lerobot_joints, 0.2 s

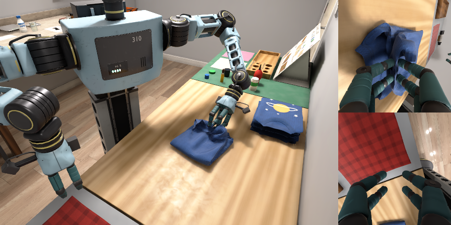R joints 108 81 -109 129 -88 88 44, 366 -297 141, 0 0 -100, -100 -6 0, 30, tips 18 -23 131, 19 23 131, -19 24 131, -19 -23 131. L joints 82 99 -117 124 -52 40 -86, 331 247 44, 17 -72 -67, 16 -65 74, 3, tips 18 12 129, 19 -7 128, -19 -9 128, -19 10 129. Torso joints 690. Base. Camera 771 -265 584, -68 45 -58, 55 83 0
{"right_j1.pos": 108.4, "right_j2.pos": 81.1, "right_j3.pos": -108.5, "right_j4.pos": 129.0, "right_j5.pos": -87.8, "right_j6.pos": 87.8, "right_j7.pos": 43.8, "right_grip.pos": 27, "right_thumb_x.pos": 18.2, "right_thumb_y.pos": -23.2, "right_thumb_z.pos": 131.5, "right_index_x.pos": 18.6, "right_index_y.pos": 22.7, "right_index_z.pos": 130.8, "right_middle_x.pos": -18.6, "right_middle_y.pos": 23.6, "right_middle_z.pos": 130.9, "right_ring_x.pos": -18.6, "right_ring_y.pos": -23.5, "right_ring_z.pos": 130.9, "left_j1.pos": 82.4, "left_j2.pos": 99.0, "left_j3.pos": -117.0, "left_j4.pos": 123.5, "left_j5.pos": -52.1, "left_j6.pos": 40.0, "left_j7.pos": -86.2, "left_grip.pos": 2, "left_thumb_x.pos": 18.4, "left_thumb_y.pos": 12.1, "left_thumb_z.pos": 129.0, "left_index_x.pos": 18.6, "left_index_y.pos": -6.9, "left_index_z.pos": 127.7, "left_middle_x.pos": -18.6, "left_middle_y.pos": -8.6, "left_middle_z.pos": 128.1, "left_ring_x.pos": -18.6, "left_ring_y.pos": 9.5, "left_ring_z.pos": 129.1, "t1.pos": 690.1, "forward.pos": 0.0, "left.pos": 0.0, "turn_left.pos": 0.0}

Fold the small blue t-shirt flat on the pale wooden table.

{"right_j1.pos": 108.4, "right_j2.pos": 81.1, "right_j3.pos": -108.5, "right_j4.pos": 129.0, "right_j5.pos": -87.8, "right_j6.pos": 87.8, "right_j7.pos": 43.8, "right_grip.pos": 27, "right_thumb_x.pos": 18.2, "right_thumb_y.pos": -23.2, "right_thumb_z.pos": 131.5, "right_index_x.pos": 18.6, "right_index_y.pos": 23.5, "right_index_z.pos": 131.1, "right_middle_x.pos": -18.6, "right_middle_y.pos": 24.0, "right_middle_z.pos": 131.1, "right_ring_x.pos": -18.6, "right_ring_y.pos": -24.2, "right_ring_z.pos": 131.0, "left_j1.pos": 82.0, "left_j2.pos": 99.3, "left_j3.pos": -115.3, "left_j4.pos": 124.7, "left_j5.pos": -56.4, "left_j6.pos": 40.5, "left_j7.pos": -81.5, "left_grip.pos": 29, "left_thumb_x.pos": 18.4, "left_thumb_y.pos": 25.1, "left_thumb_z.pos": 131.0, "left_index_x.pos": 18.6, "left_index_y.pos": -25.9, "left_index_z.pos": 131.7, "left_middle_x.pos": -18.6, "left_middle_y.pos": -25.6, "left_middle_z.pos": 131.1, "left_ring_x.pos": -18.6, "left_ring_y.pos": 25.5, "left_ring_z.pos": 131.2, "t1.pos": 690.1, "forward.pos": 0.0, "left.pos": 0.1, "turn_left.pos": 0.0}
